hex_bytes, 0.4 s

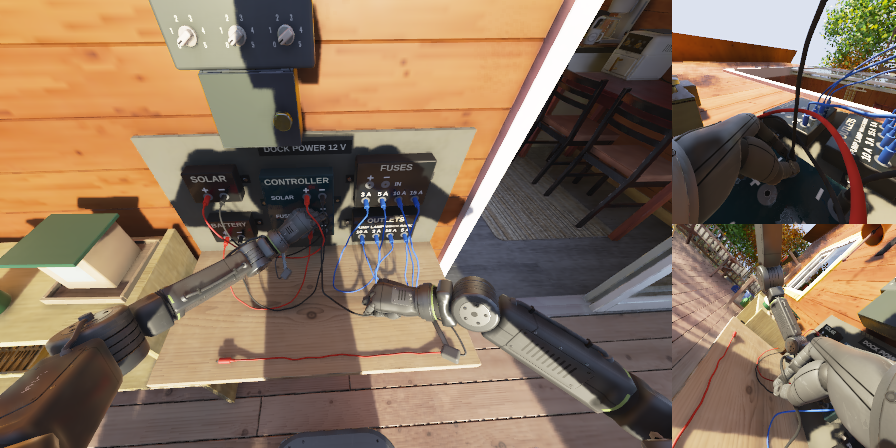R 66 494 227, -40 90 17, -88 -43 20, 0, tips 10 34 104, 14 40 105, 6 38 53, -9 36 47, -19 35 43. L -39 466 476, 61 31 73, -50 86 6, 1, tips 15 -29 105, 13 -48 106, 6 -38 52, -9 -36 47, -18 -35 42. Base. Camera 654, 0 71 70, 100 0 0

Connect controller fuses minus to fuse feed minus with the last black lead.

8F788AA1E9EB6E899EFED800800800800800800800800800800800800800800800800800800800800800FFF800800800800800800800800800800800800800800800800800800
